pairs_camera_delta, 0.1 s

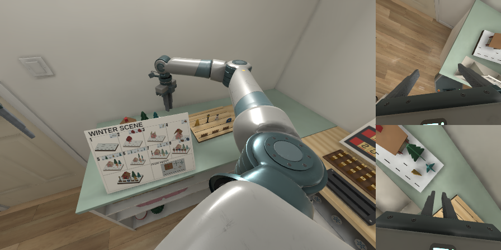R -118 -107 794, -1 71 70, 51 -60 62, 22. L -570 69 384, 0 72 69, 61 -55 57, 128. Base. Head -47 44. Camera 627, 0 -72 -70

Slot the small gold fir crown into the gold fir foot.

R: position x=+38 y=+10 z=-1 rotation rx=-0.6 ry=-8.6 rz=-8.4 | L: position x=+0 y=+0 z=+0 | base forward=+0 left=+0 turn_left=+0.0 | head pan=+0.1 tilt=+0.0
